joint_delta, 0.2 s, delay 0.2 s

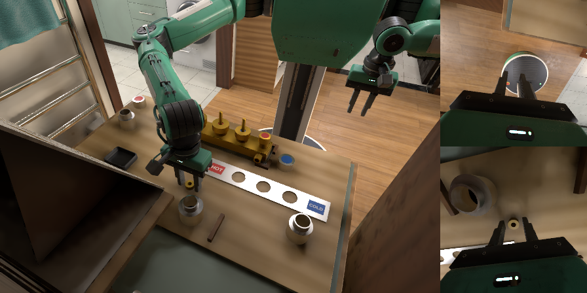R joints 77 37 -79 76 79 -90 48, 701 -260 26, 0 0 -100, -17 -99 0, 39. L joints 99 43 -96 136 -85 86 -97, 380 141 118, 0 0 -100, -16 -99 0, 26. Torso joints 548. Camera 1075 -76 560, -69 -19 -70, -27 96 1

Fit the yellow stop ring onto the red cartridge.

R500499500499500500499477
